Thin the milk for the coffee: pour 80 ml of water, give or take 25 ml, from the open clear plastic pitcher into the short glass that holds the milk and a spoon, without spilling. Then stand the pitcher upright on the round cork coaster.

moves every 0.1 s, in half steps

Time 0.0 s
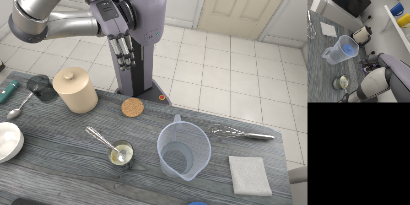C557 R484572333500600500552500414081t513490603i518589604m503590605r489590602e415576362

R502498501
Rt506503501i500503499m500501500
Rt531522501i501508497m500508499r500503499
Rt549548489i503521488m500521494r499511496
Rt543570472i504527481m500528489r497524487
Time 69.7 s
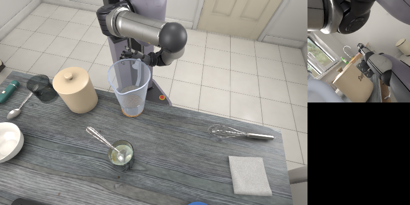C557 R479631381447480418417493555000t554580567i519567588m504571593r489566589e519584363

hold
hold
hold
hold
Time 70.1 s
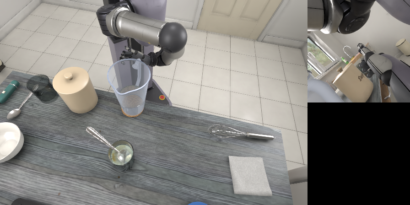C557 R479631381447480418417493555000t554580567i519567588m504571593r489566589e519584363

hold
hold
hold
hold
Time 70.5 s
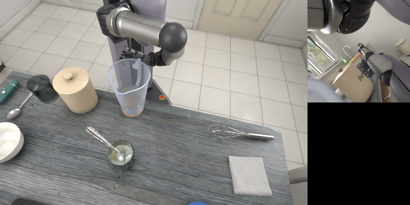C557 R479631381447480418417493555000t554580567i519567588m504571593r489566589e519584363

hold
hold
hold
hold
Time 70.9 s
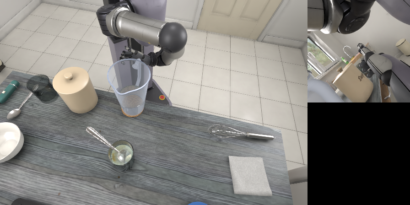C557 R479631381447480418417493555000t554580567i519567588m504571593r489566589e519584363

hold
hold
hold
hold
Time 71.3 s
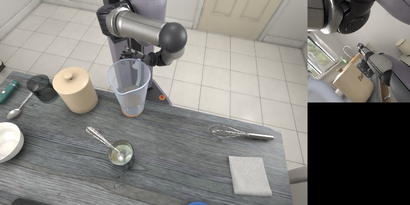C557 R479631381447480418417493555000t554580567i519567588m504571593r489566589e519584363

hold
hold
hold
hold
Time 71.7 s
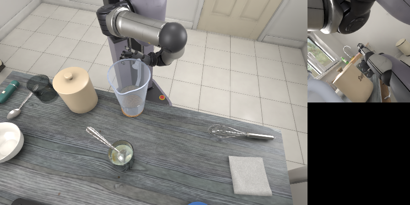C557 R479631381447480418417493555000t554580567i519567588m504571593r489566589e519584363

hold
hold
hold
hold
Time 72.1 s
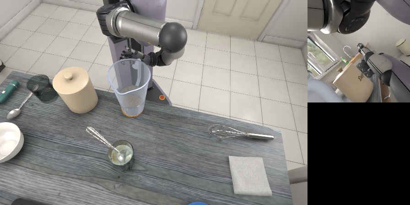C557 R479631381447480418417493555000t554580567i519567588m504571593r489566589e519584363

hold
hold
hold
hold
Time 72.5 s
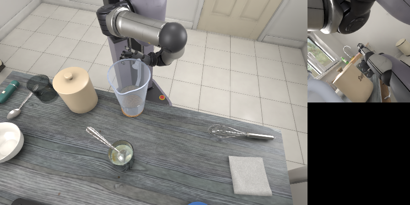C557 R479631381447480418417493555000t554580567i519567588m504571593r489566589e519584363

hold
hold
hold
hold
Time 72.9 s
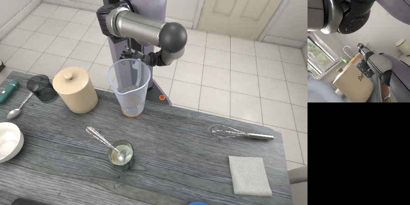C557 R479631381447480418417493555000t554580567i519567588m504571593r489566589e519584363

hold
hold
hold
hold
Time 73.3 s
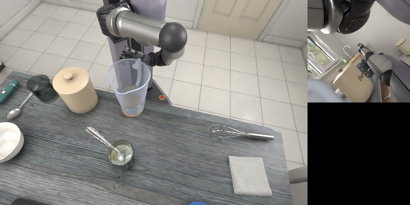C557 R479631381447480418417493555000t554580567i519567588m504571593r489566589e519584363

hold
hold
hold
hold
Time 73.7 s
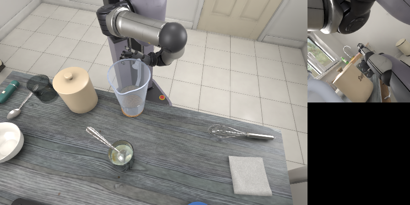C557 R479631381447480418417493555000t554580567i519567588m504571593r489566589e519584363

done
